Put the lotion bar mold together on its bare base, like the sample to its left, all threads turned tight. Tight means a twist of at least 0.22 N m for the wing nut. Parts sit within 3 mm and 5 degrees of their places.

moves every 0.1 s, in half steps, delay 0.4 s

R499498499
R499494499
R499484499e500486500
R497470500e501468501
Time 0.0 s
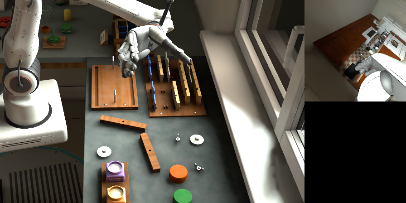C541 R514683503542497409411478459136t521485675i530648677m506649678r482650673l460647646e422656562

R497458500e500458500
R500450500e497458500
R500450500e497460500
R499456499e500460500
R499460499e500460500
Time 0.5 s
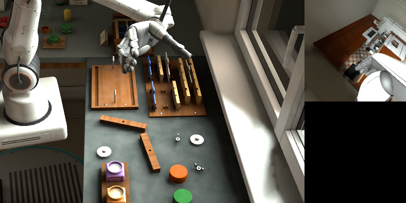C541 R514676503542497409411478459136t521485675i530648677m506649678r482650673l460647646e421650562

R499462499e500460500
R497460500e500460500
R499458501e500458500
R500458500e501458501
R499460499e501460501
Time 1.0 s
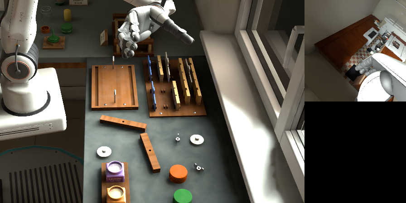C541 R514664503542497409411478459136t521485675i530648677m506649678r482650673l460647646e421639561

R499464499e503460500
R499478499e506466500
hold
hold
R497498500
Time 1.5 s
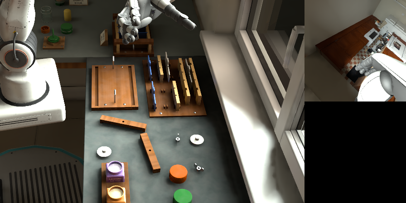C541 R514653503542497409411478459136t521485675i530648677m506649678r482650673l460647646e421628562

hold
hold
B498499500
B490494500
B477486500
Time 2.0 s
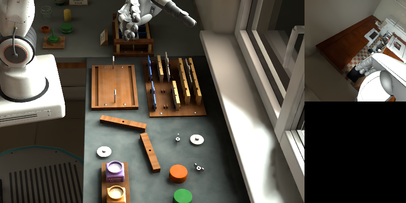C541 R514653503542497409411478459136t521485675i530648677m506649678r482650673l460647646e422626562

B465478500
B457473500
B457473500
B462477500
B473483500
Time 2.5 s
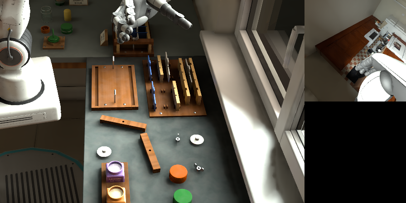C541 R505652494542497409411478460136t521484675i530648677m506649678r482650673l460647646e414626554

B486491500
hold
hold
hold
R499498499
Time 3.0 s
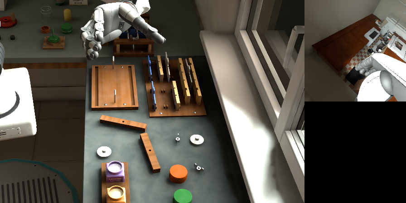C541 R492652479543497410411478459136t521484675i530648677m506649678r482650673l460647646e400625538

hold
hold
hold
hold
Ri501500500r500495501
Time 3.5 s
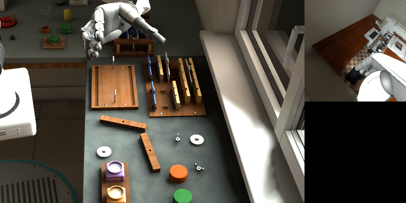C541 R493652480542497409411478459136t521484675i530648677m506649678r482650673l460647646e401626539

Ri502500500m501500500r500467498l502482507
Ri503500500m502500500r502419471l506440504
Rm503500500r503417436l510412472
Rr503448427l508431436
Ri501500500r501486452l503470440
Rr501499482l501498469
Rr500501495l500502490
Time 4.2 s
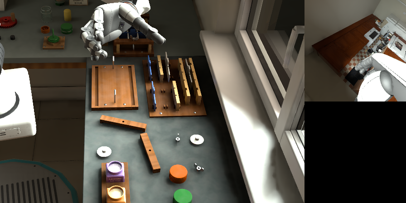C541 R493652480542497409411478459136t521484675i533648677m508649678r484570644l466585648e401626539

R499500501t500504501i500493501m500496500r500501498l501501495
R503506508499496504500t500509501i500488501m500491500
R508514518499490510500t500511501i500486500m500488500
R511520527498486514500t500513500i500489500m500488500
R515524534496482518500t500512500i500489500m500488500
